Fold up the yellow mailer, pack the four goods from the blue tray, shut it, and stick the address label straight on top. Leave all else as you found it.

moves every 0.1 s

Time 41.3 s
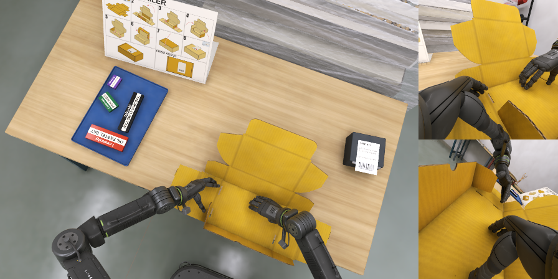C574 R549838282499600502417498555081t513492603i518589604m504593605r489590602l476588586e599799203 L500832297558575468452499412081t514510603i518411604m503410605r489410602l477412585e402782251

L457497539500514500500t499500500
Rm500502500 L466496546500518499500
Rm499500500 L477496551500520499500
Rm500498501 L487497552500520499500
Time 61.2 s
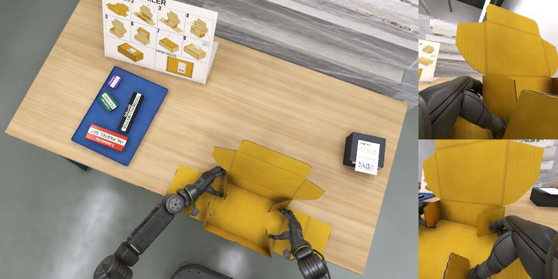C574 R561832273438574525537500593081t513495604i518590603m504589605r489590602l476588586e608802172 L515836309584554500473543414069t523499605i517417605m503419605r489419602l477418589e426815232

R562496489t499496500i500498500
R545497493t499496500i500499501
R525498497t500497500
R509499499
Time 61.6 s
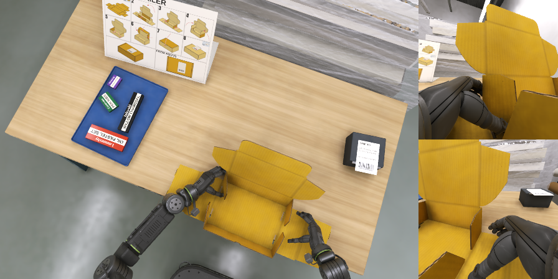C574 R575831270438574525537500593081t513490603i518589604m504589605r489590602l476588586e616792166 L515836309584554500473543414069t523499605i517417605m503419605r489419602l477418589e426815232

Rt500499500
hold
hold
R507498482501500502500t500503501i500493501m500496500r500497500l500498501
R516495464502500505500t500508501i500492501m500490500r500491500l500494503
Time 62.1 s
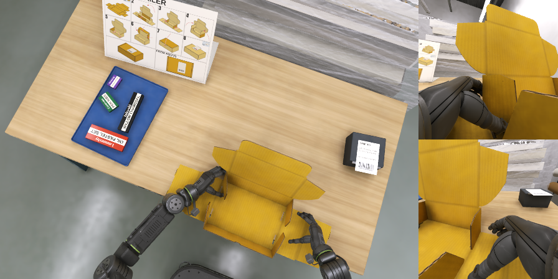C574 R576830269438574525538500593081t513490603i518587605m504589605r489589602l476587586e617791165 L515836309584554500473543414069t523499605i517417605m503419605r489419602l477418589e426815232

R527495451503501507500t500508501i500493501m500489500r500488500l500492504
R534497450503501508500t500506500i500495500m500495500r500495500
R534500457502502508500t500505500i500496500m500497500r500496500
R533502466502503506500t500505501m500498500
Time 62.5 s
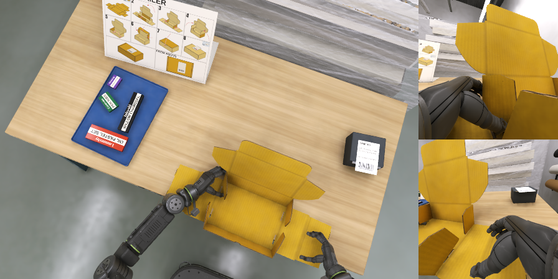C574 R585829254432568528538500593067t513499604i518578605m504579605r490580602l476580590e623775152 L515836309584554500473543414069t523499605i516417605m503419605r489419602l477418589e426815232

R530503472502504505500t500515501i500493501m500494500
R527504474502504505500t500501500i500499500m500499500
R524507471502503505500i500501500
R523509468503503506500
